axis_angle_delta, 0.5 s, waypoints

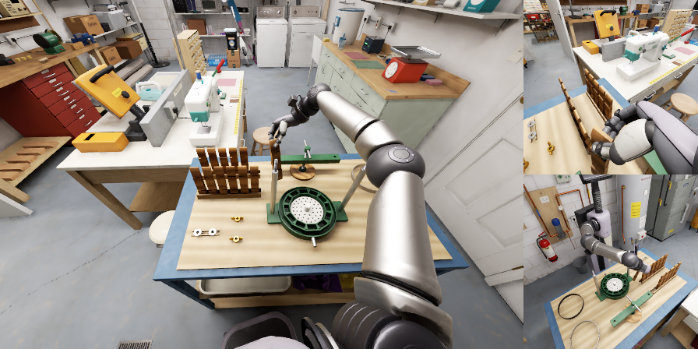R 595 -195 1121, -42 53 -74, 91 29 -31, 5, tips 14 19 105, 17 37 97, 4 37 96, -8 34 55. Base. Head -16 47. Camera 127 -24 1499, 65 -18 -73, -27 -96 0

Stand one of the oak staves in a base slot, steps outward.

position: -7.8 -3.2 1.9; rotation: -0.13 -0.01 0.99 35.6; gripper: 0.0; thumb: -0.1 0.7 0.0; index: 0.0 -0.1 0.0; middle: -0.1 -0.3 -0.1; ring: 0.0 0.0 0.0
base: 0.0 0.0 0.0
